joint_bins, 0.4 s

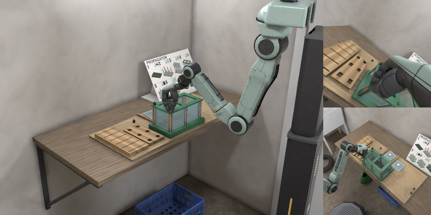R joints 4 9 125 -8 -97 8, 578 -42 1046, 0 -2 -100, 97 -26 0, 4, tips 19 46 148, 31 69 150, 7 69 150, -13 51 67. Torso joints 750. Base. Camera -345 1640 1913, 46 -79 -41, -86 -50 0

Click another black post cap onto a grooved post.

128 125 126 128 133 129 0 128 128 128 128 128 128 128 128 128 128 128 128 128 128 128 128
